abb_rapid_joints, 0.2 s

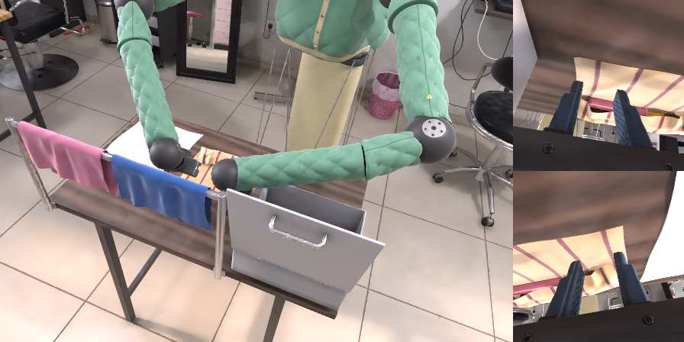R joints 78 18 -111 76 108 -90 39, 720 -40 805, -56 -17 -81, 28 -96 0, 34. L joints 64 37 -91 89 103 -87 66, 671 134 805, -56 -17 -81, 28 -96 0, 34. Torso joints 781. Camera 1330 587 1653, -62 -38 -69, -60 80 10
T_ROB_R: MoveAbsJ [77.9,18.4,-110.7,76.1,108.0,-90.5,39.4], vmax, fine, tool0;
T_ROB_R: g_MoveTo 33.9;
T_ROB_L: MoveAbsJ [64.2,37.2,-90.6,89.4,102.5,-86.9,65.9], vmax, fine, tool0;
T_ROB_L: g_MoveTo 34.4;
Set_torso [780.6];

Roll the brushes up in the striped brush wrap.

T_ROB_R: MoveAbsJ [78.0,18.6,-110.8,76.5,107.3,-89.7,39.6], vmax, fine, tool0;
T_ROB_L: MoveAbsJ [64.4,37.2,-90.8,89.5,101.7,-86.5,66.1], vmax, fine, tool0;
